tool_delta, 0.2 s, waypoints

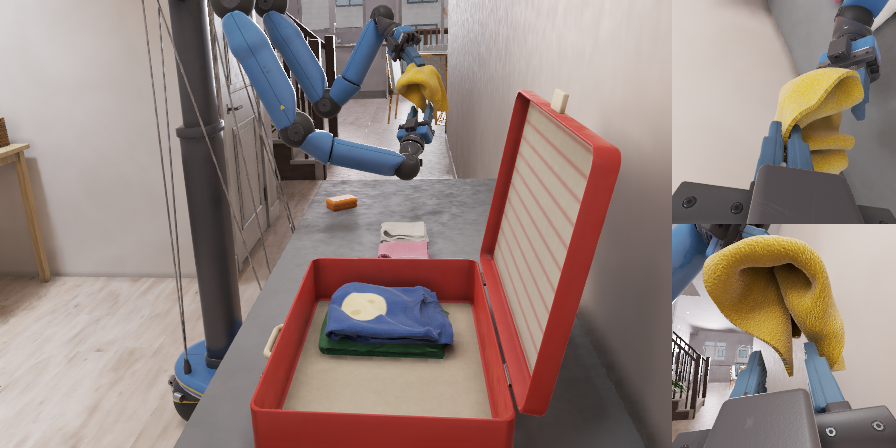R 243 272 1801, 29 -57 77, 86 -18 -47, 40. L 235 144 1823, 41 61 -68, -32 79 52, 7. Base. Camera 574, -1 32 95, 100 4 0

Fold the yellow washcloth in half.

R501502510500500500500 L500500500500499500499 B500500500
